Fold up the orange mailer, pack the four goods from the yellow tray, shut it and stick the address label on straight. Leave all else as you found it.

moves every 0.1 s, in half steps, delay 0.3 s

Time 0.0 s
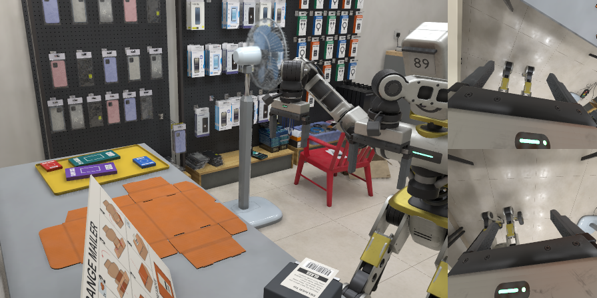C520 R550602549500600500432500573110e571559617 L588595465500600500432500573110e659553461

hold
R500494500 L500494500
R500482500e500482500 L500482500e500482500
R500466500e500464500 L500466500e500464500
R500454500e500456500 L500454500e500456500
R500450500e502456499 L500450500e499456503
R500452500e502456499 L500452500e499458503
R500458500e500458500 L500458500e500460500
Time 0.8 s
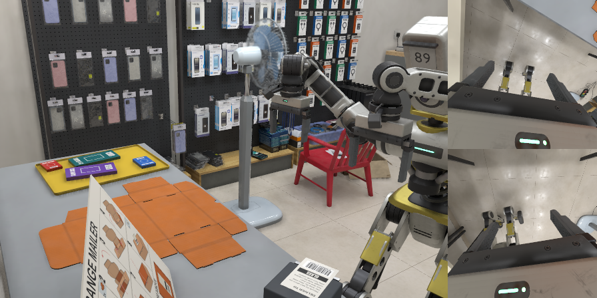C520 R550595549500600500432500573110e571552617 L588589465500600500432500573110e659547462

R500460500e500460500 L500460500e500460500
R500462500e500460500 L500462500e500460500
R500470500e498464501 L500470500e501462497
R500486500e496476502 L500486500e502474495
R500498500
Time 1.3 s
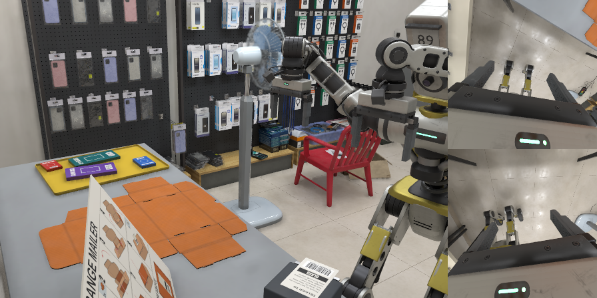C520 R550583549500600500432500573110e571541617 L588577465500600500432500573110e659536462

R500500500 L500500500
hold
hold
hold
B500500496
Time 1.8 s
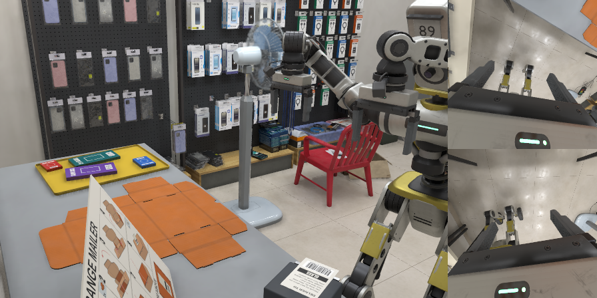C520 R550581549500600500432500573110e571538617 L588575465500600500432500573110e659533461

B500500488
B500500477
L498500501 B500500468
R499500503 B500500459
L499500503 B500500451
B500500443
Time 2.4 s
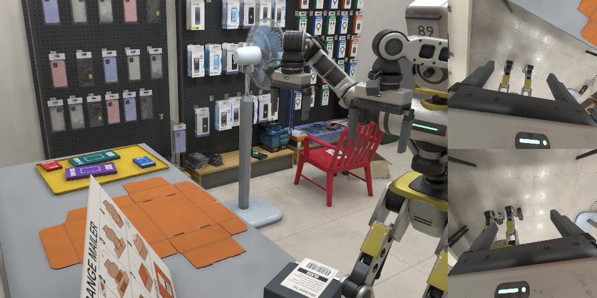C520 R550581554500600500435500576110e575538623 L584575469500600500435500576110e654533462

B500500436
B501500430
R501500502 B501500426
L498500501 B500500423
B500500420
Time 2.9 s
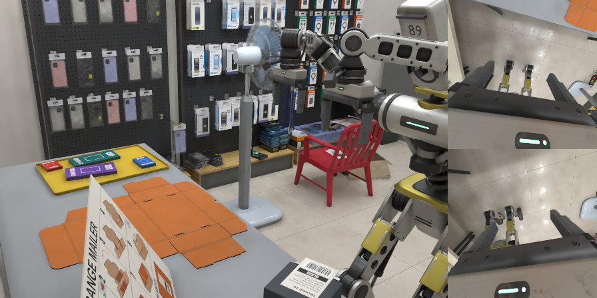C520 R553581578500600500452500588110e593538641 L569575488500600500452500588110e634533467

B500500418
B500500419
B500500420
B501500422
B501500426
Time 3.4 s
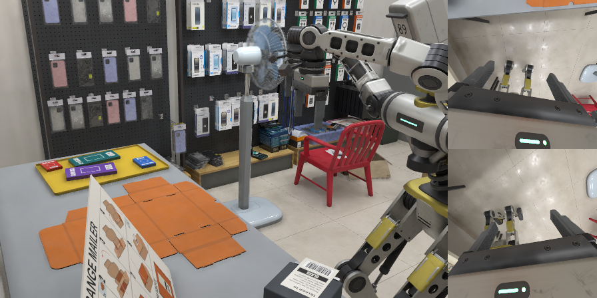C520 R566581611500600500480500598110e623538659 L554575520500600500480500598110e610533481

B500500431
B500500437
B500500443
L499500498 B500500450
R499500498 B500500459
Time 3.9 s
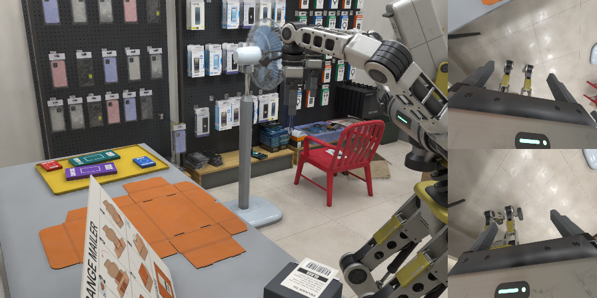C520 R586581636500600500508500600110e653538667 L550575552500600500508500600110e593533498

B500500468
L499500498 B500500477
R497500499 B500500487
L501500497 B502500495
B508500499
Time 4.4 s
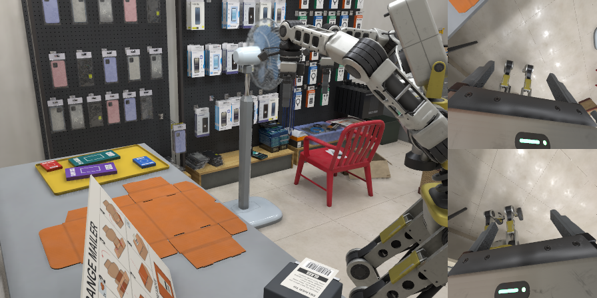C520 R601581648500600500525500597110e670538667 L551575571500600500525500597110e586533509

L497500499 B518500498
B529500496
B539500494
B548500493
B555499492
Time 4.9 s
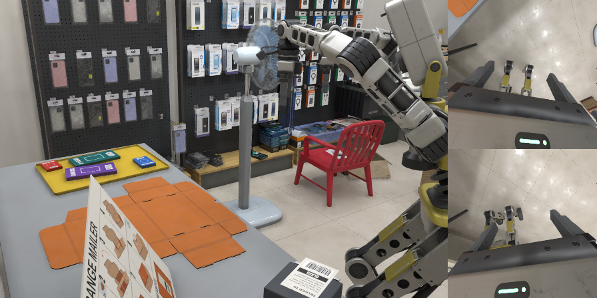C520 R598581650500600500526500597110e664538669 L547574573500600500526500597110e579533512

B561499492
B565499491
B567500490
B568500490
B567500491
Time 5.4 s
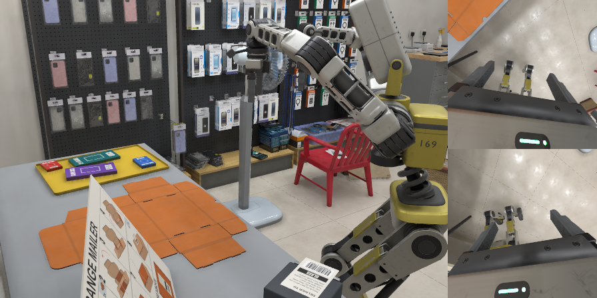C520 R569581661500600500529500596110e639538677 L516575586500600500529500596110e549533523

B564499491
B559499491
B553499492
B545500494
B536500495
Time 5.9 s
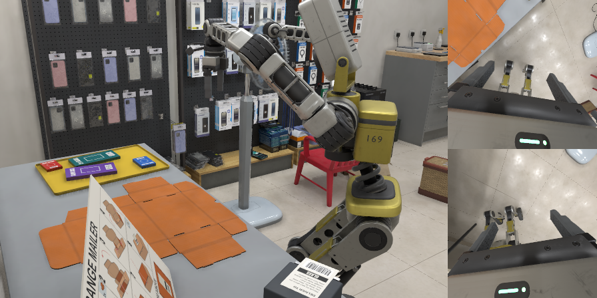C520 R542581672500600500532500595110e609538687 L486575599500600500532500595110e514533536

B527500496
B516500498
B506500500
L504498498 B502500507
B502500518
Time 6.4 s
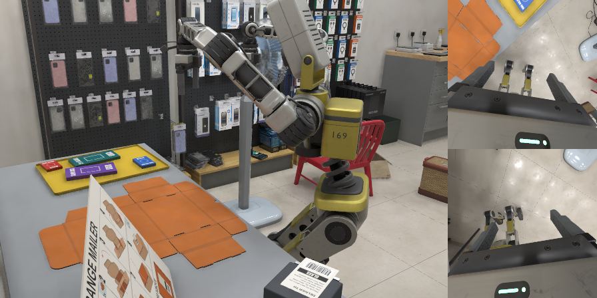C520 R524581680500600500534500594110e594538693 L468575608500600500534500594110e496533544

B505500530
R496500497 B507500541
L499500498 B510501552
B511501561
R497500499 L498500496 B512501568
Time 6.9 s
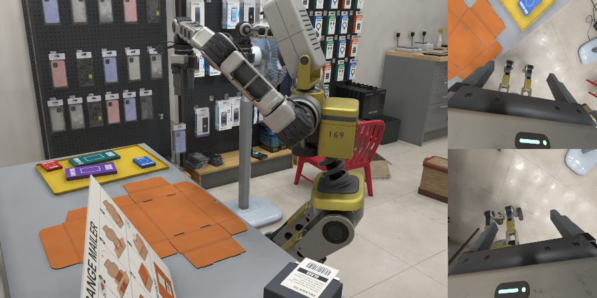C520 R516581677500600500528500596110e583538695 L464575602500600500528500596110e498533537

B512500573
B512500576
B513501578
B513501578
B513501575
